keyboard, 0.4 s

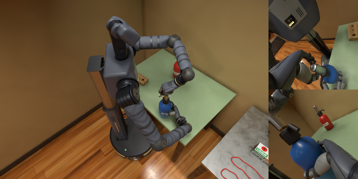R 145 1073 618, -89 17 42, 42 -8 91, 94, tips 16 -5 124, 21 108 123, 4 100 126, -12 99 122, -27 97 106. L 145 869 617, 0 100 0, 100 0 -3, 34, tips 16 -22 124, 23 -71 125, 6 -71 125, -10 -42 57, -22 -41 51. Base. Camera 1933, -7 79 61, 100 9 0

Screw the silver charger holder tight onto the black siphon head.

R> x15 L> d1 q47 z5 thumb -1 0 0 middle 0 -1 0 ring 0 1 5 little -1 1 4
